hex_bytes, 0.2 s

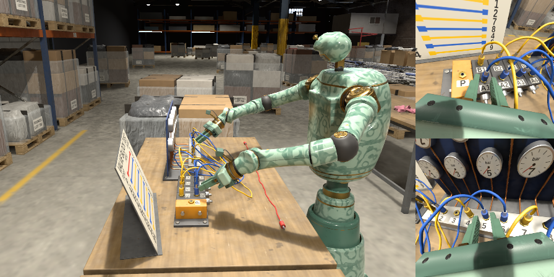R -43 502 1657, -75 58 -32, -40 -1 92, 24. L -11 506 1101, -79 57 24, 29 0 96, 24. Base. Camera 610, 0 28 96, 100 -1 0

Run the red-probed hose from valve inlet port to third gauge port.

86882664182C6E16E3C7286F80B6867D86F5908C7C800800800
